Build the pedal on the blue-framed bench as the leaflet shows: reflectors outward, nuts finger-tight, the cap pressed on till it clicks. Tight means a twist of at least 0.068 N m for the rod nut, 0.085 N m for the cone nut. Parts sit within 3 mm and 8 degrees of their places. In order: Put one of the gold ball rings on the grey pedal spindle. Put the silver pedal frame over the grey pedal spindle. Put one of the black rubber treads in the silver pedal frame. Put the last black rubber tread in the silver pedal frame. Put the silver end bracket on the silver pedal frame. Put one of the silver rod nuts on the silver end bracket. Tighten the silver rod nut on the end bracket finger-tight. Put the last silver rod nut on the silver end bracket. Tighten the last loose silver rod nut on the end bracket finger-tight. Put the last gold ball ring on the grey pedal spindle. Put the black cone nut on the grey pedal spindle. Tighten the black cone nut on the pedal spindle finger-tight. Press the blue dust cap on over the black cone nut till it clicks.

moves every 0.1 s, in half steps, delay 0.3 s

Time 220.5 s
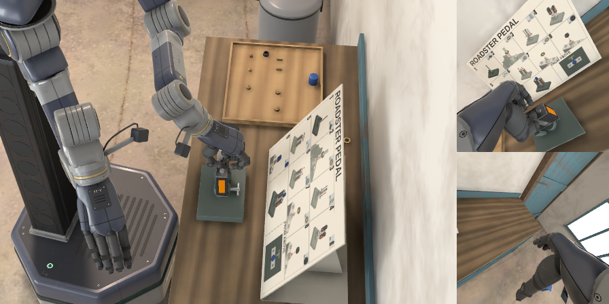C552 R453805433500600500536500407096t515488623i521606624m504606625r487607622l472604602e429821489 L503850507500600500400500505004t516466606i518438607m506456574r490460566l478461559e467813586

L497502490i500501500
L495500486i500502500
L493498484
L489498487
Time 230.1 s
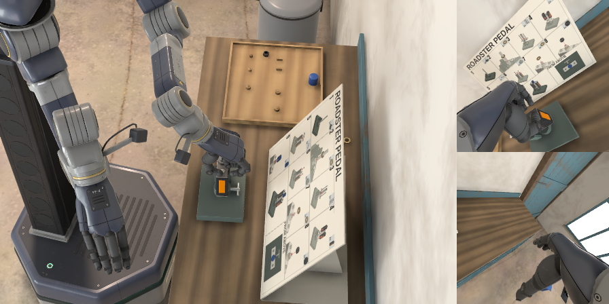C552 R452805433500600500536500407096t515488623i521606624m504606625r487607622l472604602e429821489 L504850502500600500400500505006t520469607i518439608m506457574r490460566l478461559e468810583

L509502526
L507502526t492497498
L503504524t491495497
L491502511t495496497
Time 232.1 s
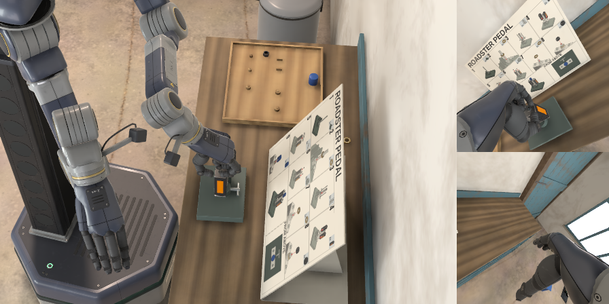C552 R452805433500600500536500407096t515488623i521606624m504606625r487607622l472604602e429821489 L501850501500600500400500505005t517468606i518440607m506456574r490460566l478461559e467809581

L501500516
L501502518
L503502522t496499499
L505502526
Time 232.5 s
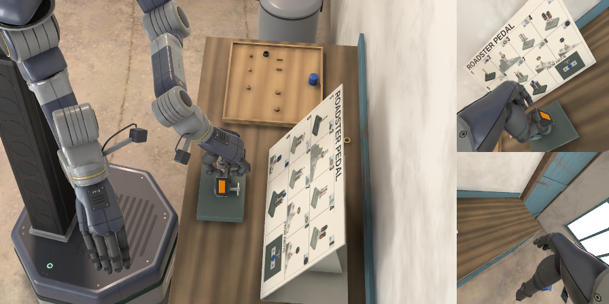C552 R452805433500600500536500407096t515488623i521606624m504606625r487607622l472604602e429821489 L504850502500600499400500505006t520469607i518439607m506456574r490460566l478461559e468810583

L507502526t493498499
L505502526
L499504526t489497498
L493504518t488496498
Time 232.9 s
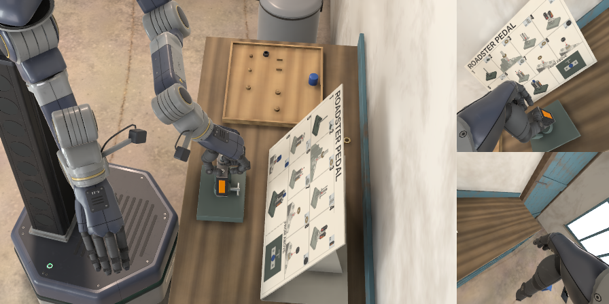C552 R452806432500600500536500407096t515488623i521606624m504606625r487607622l472604602e429821489 L504849504500600499400500506007t524470607i518438607m506456574r490460566l478461559e468811585

L490500499t490495497
L485498485t500499499
L489498489t504501501
hold
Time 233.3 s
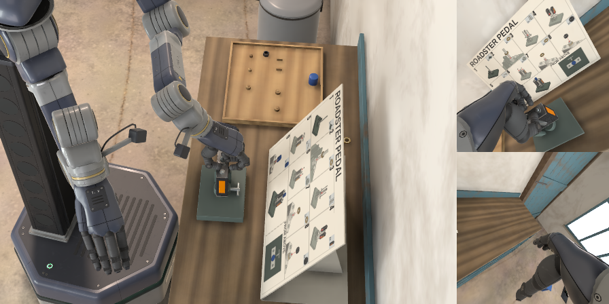C552 R452805433500600500536500407096t515488623i521606624m504606625r487607622l472604602e429821489 L504850507500600500400500505006t515468606i518438607m506456574r490460566l478461559e467812586

hold
L498498504
hold
L496500504
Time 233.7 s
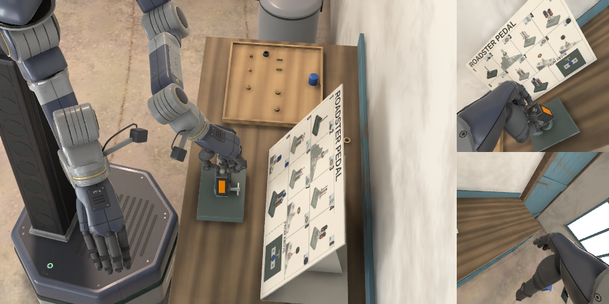C552 R452805433500600500536500407096t515488623i521606624m504606625r487607622l472604602e429821489 L502850504500600500400500505005t516467606i518438607m506456574r490460566l478461559e467811584

L489498513
L481498519
L485498511
L490500501
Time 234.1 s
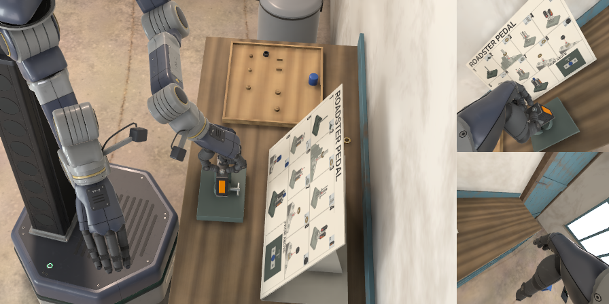C552 R452805433500600500536500407096t515488623i521606624m504606625r487607622l472604602e429821489 L501850505500600500400500505005t517468607i518438607m506456574r490460566l478461559e466812585

L494502494
L495500490
L495500488
L493498484
